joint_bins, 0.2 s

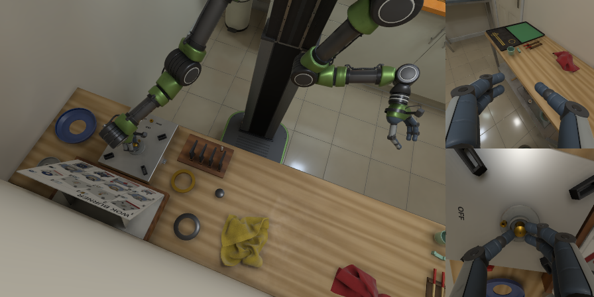R joints 28 34 45 -27 -107 -45, 519 -511 89, 2 0 -100, 97 26 2, 15, tips 0 -17 145, 12 17 146, -12 15 146. L joints 94 -26 137 65 -99 43, 240 517 310, 53 63 -57, 76 -65 0, 50, tips 0 34 145, 12 -33 147, -12 -33 147. Torso joints 814. Base. Camera 864 -29 1190, -38 -9 -92, -32 95 4

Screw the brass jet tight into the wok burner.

124 110 158 108 162 61 36 128 128 128 128 128 128 128 128 128 128 128 128 128 128 128 101 128 128 128 128 128 128 128 128 128 128 128 128 128
